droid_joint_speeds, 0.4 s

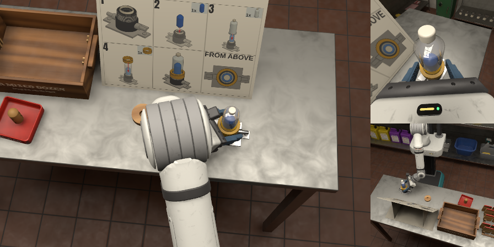R joints -13 50 115 86 -50 -19, 593 -53 56, 37 -70 -61, -88 -48 1, 68. Torso joints 606. Camera 139 58 1192, 37 0 -93, 2 -100 0

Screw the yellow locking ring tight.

[0.37, -0.13, 0.58, -2.21, 0.00, 0.65, 0.38, 0.000]
